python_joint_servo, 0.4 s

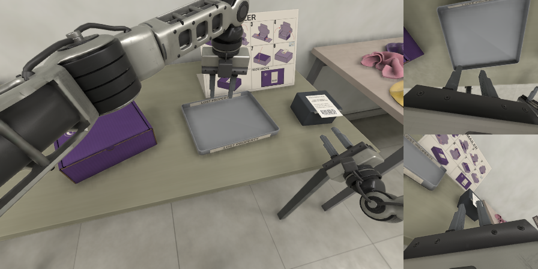R joints 61 73 -121 103 -71 -62 91, 467 -374 98, 100 8 -4, 7 -48 87, 26. L joints 85 -14 -75 33 74 -94 42, 551 -55 185, 0 0 -100, -5 -100 0, 40. Torso joints 467. Base. Head 0 50. Camera 117 0 516, 65 0 -76, 0 -100 0
right.servo_j([1.072, 1.278, -2.110, 1.790, -1.231, -1.076, 1.585])
right.gripper.move(0.026)
left.servo_j([1.478, -0.236, -1.312, 0.568, 1.286, -1.644, 0.734])
left.gripper.move(0.040)
torso.move(0.467)
base.move(0.000, 0.000, 0.000)
head.move(0.001, 0.869)

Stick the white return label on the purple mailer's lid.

right.servo_j([1.106, 1.276, -2.108, 1.604, -1.339, -0.954, 1.493])
